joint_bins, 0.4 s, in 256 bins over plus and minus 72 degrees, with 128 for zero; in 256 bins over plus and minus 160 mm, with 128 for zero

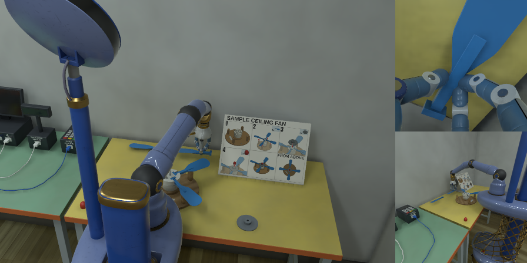R joints 18 68 18 52 -19 62 -3, 676 -116 54, 1 0 -100, 100 2 1, 7, tips 0 -23 146, 5 2 147, -5 2 147. Torso joints 595. Base. Camera -931 -302 1210, 83 11 -54, 16 -99 4

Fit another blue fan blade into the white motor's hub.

129 121 129 137 128 123 127 23 128 128 128 128 128 128 128 128 128 128 128 128 128
